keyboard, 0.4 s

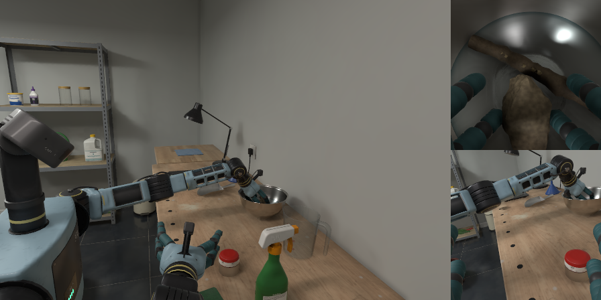R -75 328 528, -4 7 100, 99 15 2, 112, tips 19 -66 131, 19 66 131, -19 66 131, -19 -66 131. L 157 481 1075, 48 80 37, 55 6 -83, 68, tips 19 42 131, 19 -42 131, -19 -28 131, -19 29 131. Camera 545, 1 23 97, 100 -2 0

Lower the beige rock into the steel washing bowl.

L> f1 s4 k5 e2 l2
